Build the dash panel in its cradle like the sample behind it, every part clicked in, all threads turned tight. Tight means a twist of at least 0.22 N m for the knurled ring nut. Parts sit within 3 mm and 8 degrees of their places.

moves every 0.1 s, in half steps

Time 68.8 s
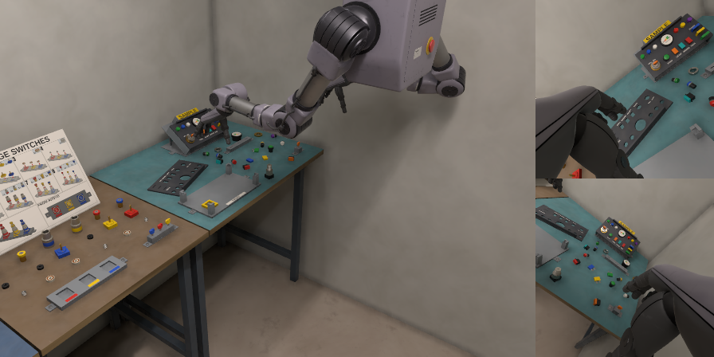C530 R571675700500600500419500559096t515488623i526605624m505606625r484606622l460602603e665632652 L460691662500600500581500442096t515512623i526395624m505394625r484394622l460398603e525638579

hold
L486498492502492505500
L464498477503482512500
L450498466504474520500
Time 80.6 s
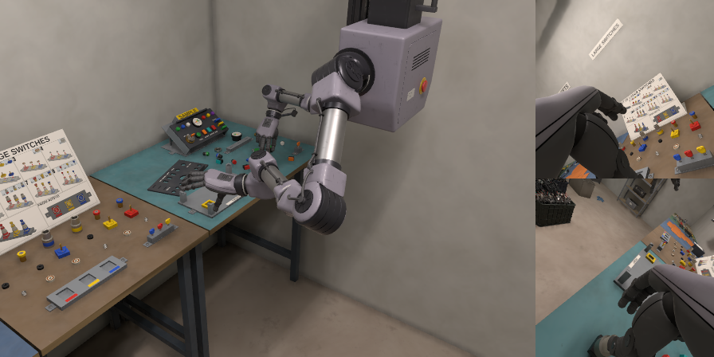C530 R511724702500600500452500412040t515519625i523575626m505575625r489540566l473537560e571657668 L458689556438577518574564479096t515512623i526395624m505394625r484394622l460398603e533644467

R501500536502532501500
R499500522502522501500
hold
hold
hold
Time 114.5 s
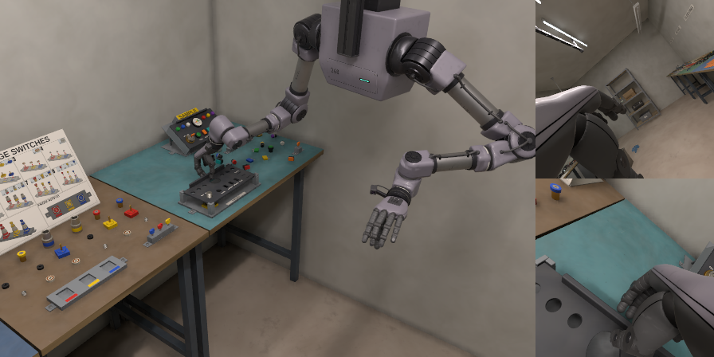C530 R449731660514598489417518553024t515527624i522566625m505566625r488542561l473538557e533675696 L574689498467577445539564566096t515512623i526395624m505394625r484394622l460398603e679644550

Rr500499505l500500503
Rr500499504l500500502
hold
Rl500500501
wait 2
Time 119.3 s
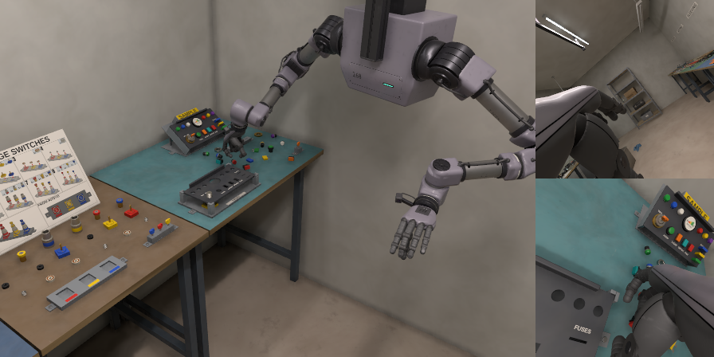C530 R478724683527595485439529574029t515516608i524577610m505543574r489540566l473537560e537641726 L590689487467577445539564566096t515512623i526395624m505394625r484394622l460398603e695644538

hold
hold
hold
R498504528503502499500
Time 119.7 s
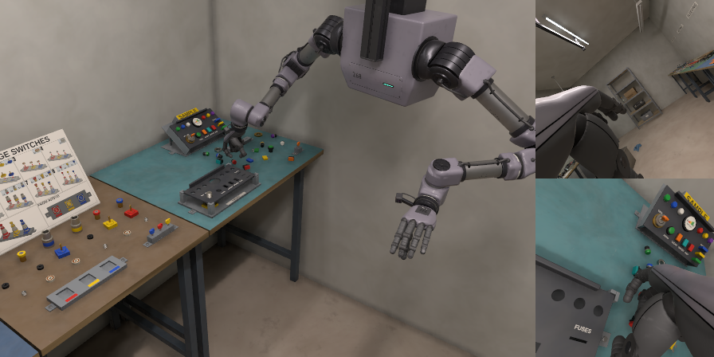C530 R478724683527595485439529574029t515516608i524577610m505543574r489540566l473537560e537641726 L590689487467577445539564566096t515512623i526395624m505394625r484394622l460398603e695644538

R496510557505504498500
R497514580511504496500
R501516593515506496500
R506516597515510496500
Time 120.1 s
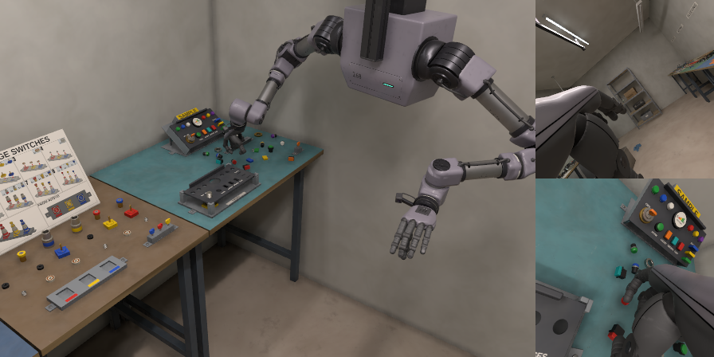C530 R478727699529595491443525578029t515516608i524577610m505543574r489540566l473537560e532629730 L590689487467577445539564566096t515512623i526395624m505394625r484394622l460398603e695644538

R510514603517512497500
R512514604517512497500
R515514601516514499500
R519514603513518500500
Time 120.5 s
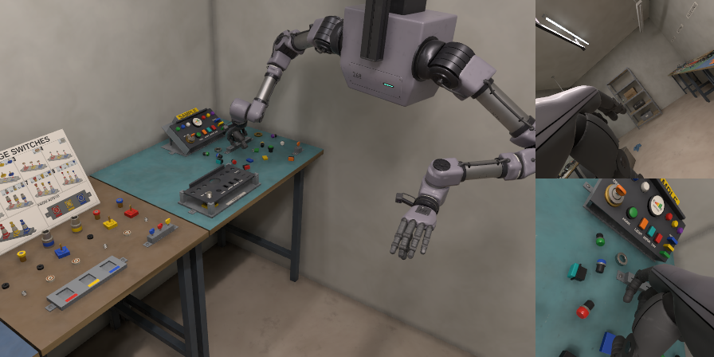C530 R480730722530595499451517586029t515516608i524577610m505543574r489540566l473537560e529622732 L590689487467577445539564566096t515512623i526395624m505394625r484394622l460398603e695644538

R521512604513520500500
R522512600513522501500
R526512598511524505500
R529512599510528507500
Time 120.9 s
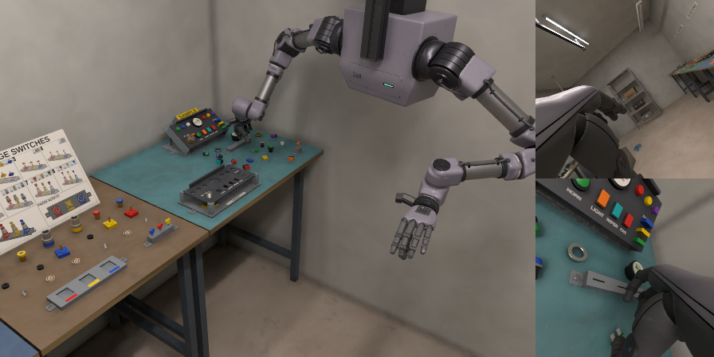C530 R485733744529596502466509594029t515516608i524577610m505543574r489540566l473537560e531620733 L590689487467577445539564566096t515512623i526395624m505394625r484394622l460398603e695644538

R530512602509530509500
R531514596508530510500
R535514593508532512500
R534512588507534514500
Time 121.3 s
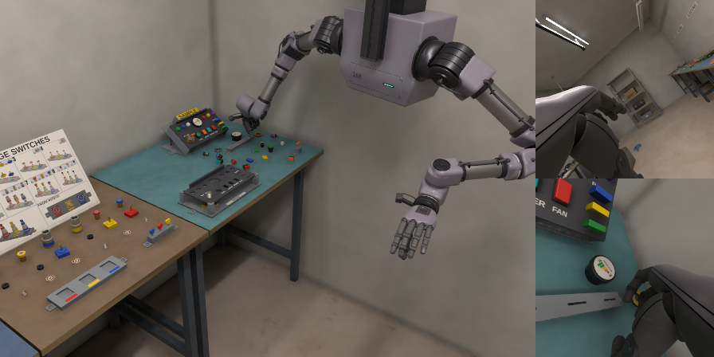C530 R490735763524597501485502599029t515516608i524577610m505543574r489540566l473537560e537624734 L590689487467577445539564566096t515512623i526395624m505394625r484394622l460398603e695644538

R532510583506534516500
R531510576505532518500
R529510566504530520500
R525508560503528521500
